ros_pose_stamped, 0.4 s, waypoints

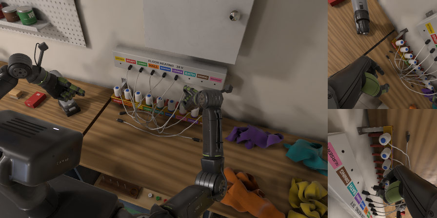R 657 -159 246, 68 73 -8, 2 -12 -99, 1, tips 16 35 124, 17 56 126, 6 45 63, -10 43 56, -22 42 51. L 441 218 298, 24 -86 -44, -36 -51 78, 16, tips 15 -25 124, 15 -68 126, 6 -44 74, -10 -40 66, -21 -39 59. Base. Camera -59 -299 875, 66 22 -72, 33 -94 1
right_pose: {position: {x: 0.6572, y: -0.1591, z: 0.2458}, orientation: {x: -0.694, y: 0.238, z: -0.279, w: 0.620}}
right_gripper: {position: 0.0008}
right_thumb: {thumb_x: 0.0157, thumb_y: 0.0348, thumb_z: 0.1237}
right_index: {index_x: 0.0166, index_y: 0.0562, index_z: 0.1259}
right_middle: {middle_x: 0.0063, middle_y: 0.0451, middle_z: 0.0625}
right_ring: {ring_x: -0.0100, ring_y: 0.0429, ring_z: 0.0559}
right_little: {little_x: -0.0218, little_y: 0.0420, little_z: 0.0510}
left_pose: {position: {x: 0.4415, y: 0.2179, z: 0.2983}, orientation: {x: 0.844, y: -0.099, z: 0.200, w: 0.487}}
left_gripper: {position: 0.0162}
left_thumb: {thumb_x: 0.0150, thumb_y: -0.0249, thumb_z: 0.1243}
left_index: {index_x: 0.0149, index_y: -0.0684, index_z: 0.1256}
left_middle: {middle_x: 0.0061, middle_y: -0.0437, middle_z: 0.0741}
left_ring: {ring_x: -0.0097, ring_y: -0.0404, ring_z: 0.0663}
left_little: {little_x: -0.0215, little_y: -0.0387, little_z: 0.0595}
base: {forward: 0.0000, left: 0.0000, turn_left: 0.000}

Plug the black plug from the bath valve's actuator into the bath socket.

right_pose: {position: {x: 0.6973, y: -0.1587, z: 0.2463}, orientation: {x: -0.675, y: 0.257, z: -0.287, w: 0.629}}
right_gripper: {position: 0.0005}
right_thumb: {thumb_x: 0.0196, thumb_y: 0.0595, thumb_z: 0.1134}
right_index: {index_x: 0.0210, index_y: 0.0296, index_z: 0.1128}
right_middle: {middle_x: 0.0062, middle_y: 0.0450, middle_z: 0.0628}
right_ring: {ring_x: -0.0101, ring_y: 0.0432, ring_z: 0.0558}
right_little: {little_x: -0.0215, little_y: 0.0420, little_z: 0.0509}
left_pose: {position: {x: 0.4412, y: 0.2179, z: 0.2985}, orientation: {x: 0.844, y: -0.100, z: 0.200, w: 0.488}}
left_gripper: {position: 0.0161}
left_thumb: {thumb_x: 0.0152, thumb_y: -0.0249, thumb_z: 0.1243}
left_index: {index_x: 0.0147, index_y: -0.0681, index_z: 0.1255}
left_middle: {middle_x: 0.0057, middle_y: -0.0437, middle_z: 0.0736}
left_ring: {ring_x: -0.0098, ring_y: -0.0404, ring_z: 0.0656}
left_little: {little_x: -0.0216, little_y: -0.0388, little_z: 0.0587}
base: {forward: 0.0001, left: 0.0000, turn_left: 0.000}
